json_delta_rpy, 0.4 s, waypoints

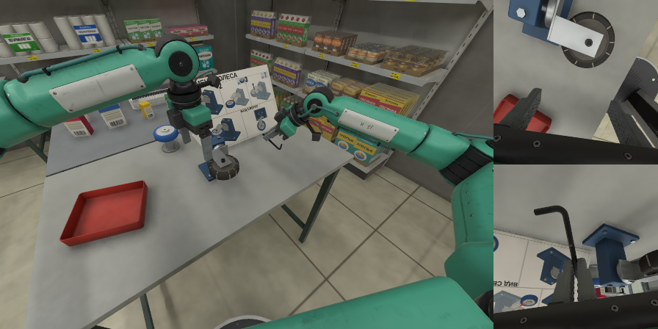R 670 -204 990, 40 54 -74, -86 50 -9, 6. L 544 33 1074, 0 1 -100, -84 -55 0, 90. Base. Camera 137 -18 1376, 71 -15 -69, -20 -98 0

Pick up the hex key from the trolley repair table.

{"right": {"position": {"x": -15.4, "y": 45.8, "z": 41.3}, "rotation": {"roll": 28.8, "pitch": 18.3, "yaw": -19.6}, "grip": 0.00}, "left": {"position": {"x": 0.2, "y": 0.1, "z": -0.1}}}
